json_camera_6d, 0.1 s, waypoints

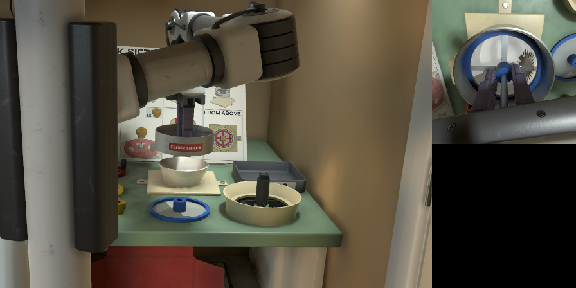R -66 -20 1085, -4 97 25, 35 25 -90, 22. Base. Camera 1221, 6 -97 -25
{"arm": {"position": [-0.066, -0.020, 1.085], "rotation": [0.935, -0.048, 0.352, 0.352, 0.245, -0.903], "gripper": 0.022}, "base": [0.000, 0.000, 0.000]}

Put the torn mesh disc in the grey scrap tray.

{"arm": {"position": [-0.064, -0.055, 1.076], "rotation": [0.935, -0.051, 0.351, 0.353, 0.244, -0.903], "gripper": 0.000}, "base": [0.000, 0.000, 0.000]}
